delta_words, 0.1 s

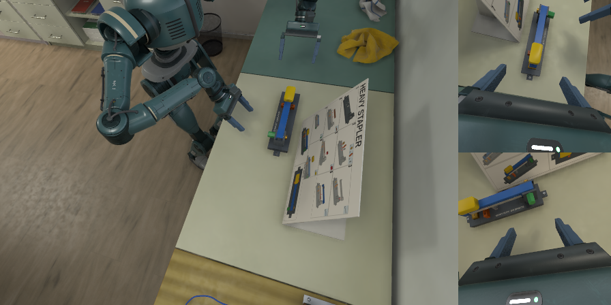R -25 735 533, 57 79 -23, -38 0 -93, 80. L 178 681 752, -17 78 -60, -96 1 29, 110. Base. Camera 851, -10 88 47, 99 11 0

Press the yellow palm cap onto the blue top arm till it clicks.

done
